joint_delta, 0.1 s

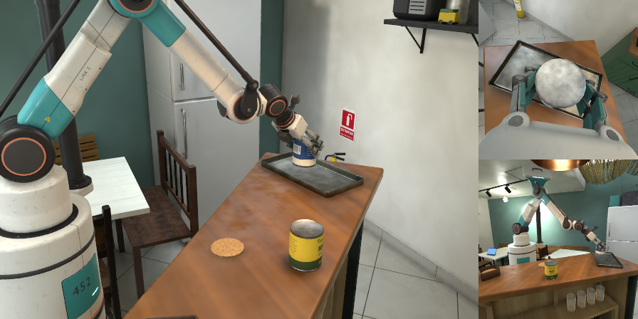R joints -45 40 137 19 49 153, 551 608 114, 29 64 -71, 91 -42 0, 74. Torso joints 441. Camera 786 -704 594, -31 88 -37, 94 33 0

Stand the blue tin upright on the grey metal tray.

R483537495480483532491
